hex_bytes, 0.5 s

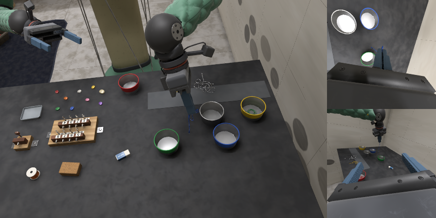R -375 483 670, 82 7 -57, -49 -41 -77, 110. L 13 542 420, 24 90 -36, -7 -35 -93, 2. Camera 1512, -9 78 61, 99 11 0

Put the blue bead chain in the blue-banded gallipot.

8067FA806800800800000C137319475F0974800FFC
